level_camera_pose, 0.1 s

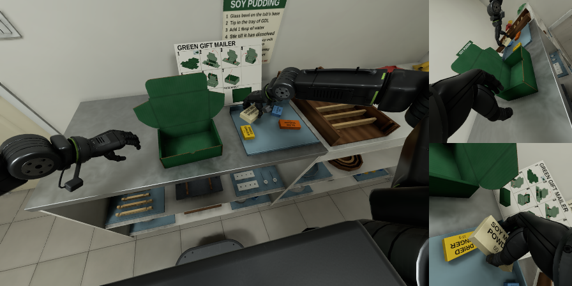R 159 422 492, 13 98 12, -70 0 71, 53, tips 13 6 105, 18 71 105, 3 71 105, -11 71 102, -23 67 91. L -264 394 271, 7 95 31, -72 27 -64, 40, tips 13 -13 104, 18 -65 105, 3 -65 105, -10 -66 102, -23 -67 92. Base. Head -12 52. Camera 532, 0 79 61, 100 0 0
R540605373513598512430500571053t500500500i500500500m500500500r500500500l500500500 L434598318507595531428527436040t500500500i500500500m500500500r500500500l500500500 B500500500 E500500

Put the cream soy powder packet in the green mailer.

R530602364507599516410500543038t501518498i500491500m500495499r500498500 L434599318507595531428527436040
